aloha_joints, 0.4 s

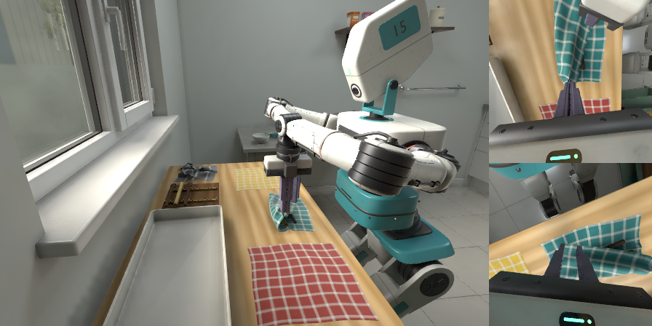R joints 105 24 -94 123 -77 84 -53, 309 -49 29, 0 0 -100, 49 87 0, 28. L joints 109 36 -93 113 -72 90 -12, 384 109 79, 0 -4 -100, -100 -1 0, 2. Torso joints 213. Base. Camera 561 803 485, -7 -94 -34, -100 8 -1
[1.906, 0.626, -1.620, 1.975, -1.258, 1.564, -0.210, 0.01, 1.839, 0.414, -1.642, 2.147, -1.344, 1.472, -0.920, 0.22, 0.213, 0.000, 0.000, 0.000]

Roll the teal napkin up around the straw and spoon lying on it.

[1.906, 0.626, -1.620, 1.975, -1.258, 1.564, -0.210, 0.02, 1.819, 0.413, -1.662, 2.154, -1.377, 1.456, -0.911, 0.22, 0.213, 0.000, 0.000, 0.000]
